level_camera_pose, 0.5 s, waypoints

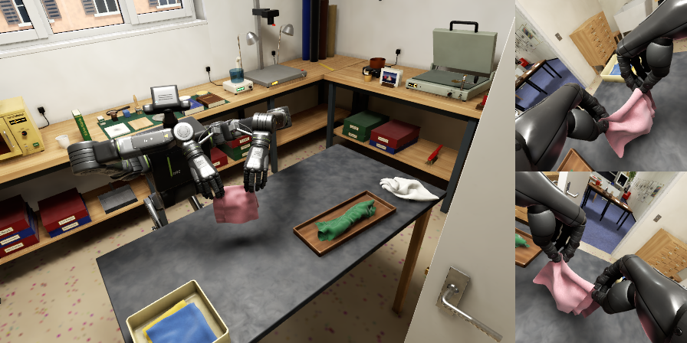R -175 599 815, 22 97 -7, 44 -16 -88, 0, tips 18 40 123, 22 55 126, 5 53 125, -13 48 122, -27 50 110. L -75 596 833, -18 97 -14, 13 16 98, 0, tips 14 -39 124, 21 -53 126, 4 -54 127, -12 -47 122, -28 -49 109. Base. Camera 823, -4 54 84, 100 8 0
R456650454522597493544484412000t500500500i500500500m500500500r500500500l500500500 L481649458482597486513516598000t500500500i500500500m500500500r500500500l500500500 B500500500

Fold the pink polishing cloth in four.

R459650448525597496566480428000t501531484i497480491m500491496 L481649460488597478486520597000t502484494i499511495m501507497
